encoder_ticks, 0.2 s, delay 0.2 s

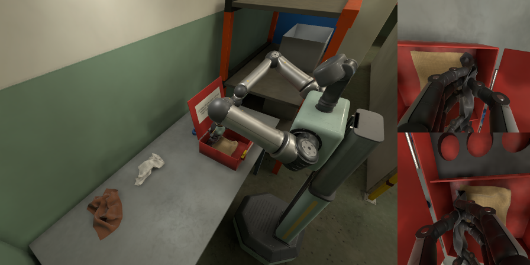R joints 113 19 -122 107 -58 1 -4, 541 -71 140, 22 4 -98, -98 -1 -22, 2, tips 0 -17 143, 23 -5 144, 0 3 147, -23 -4 145. L joints 115 17 -124 107 -55 3 -3, 544 67 141, 22 -4 -97, 98 -1 22, 0, tips 0 14 144, 23 0 145, 0 -4 148, -23 4 144. Torso joints 739. Base. Camera 120 840 1016, 42 -59 -69, -82 -57 -1
3332,2263,662,3268,1389,2063,1998,2,0,-17,143,23,-5,144,0,3,147,-23,-4,145,3353,2240,634,3263,1417,2077,2010,0,0,14,144,23,0,145,0,-4,148,-23,4,144,739,0,0,2048

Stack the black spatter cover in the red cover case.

3310,2259,636,3368,1408,1924,2078,1,0,-4,138,23,-8,142,0,-5,143,-23,-9,142,3324,2240,618,3362,1427,1933,2086,0,0,1,137,23,4,142,0,9,142,-23,9,142,737,0,0,2048
